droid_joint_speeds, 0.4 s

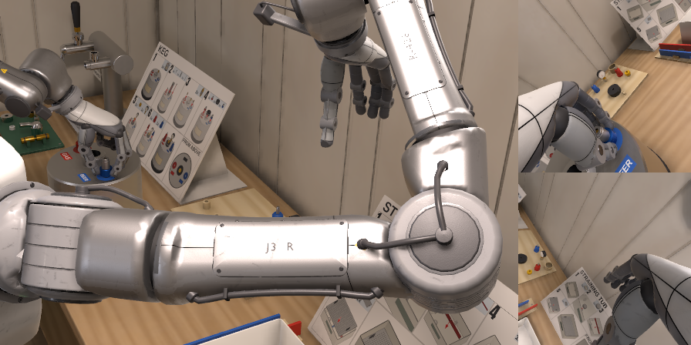R joints 61 85 -16 112 -93 99 -139, 499 -332 538, 0 0 -100, 100 0 0, 104, tips 9 -10 133, 25 112 135, 7 113 135, -11 113 131. L joints 82 78 -103 121 67 -26 28, 604 260 223, 0 1 -100, -71 71 1, 17, tips 16 -34 134, 25 -67 135, 6 -67 135, -11 -45 61. Torso joints 769. Base. Camera -367 -785 980, 73 50 -48, 58 -82 3

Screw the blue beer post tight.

[0.01, -0.01, -0.01, 0.00, -0.01, 0.01, 0.00, 0.00, 0.000, 0.000, 0.000, 0.000, 0.000, 0.000, 0.000, 0.000, 0.000, 0.000, 0.000, 0.000, -0.20, -0.15, 0.63, -0.51, 1.96, -0.62, -2.68, 0.98, 0.000, 0.000, 0.000, 0.000, 0.000, 0.000, 0.000, 0.000, 0.000, -0.001, -0.003, -0.001, 0.000, 0.000, 0.000, 0.000]
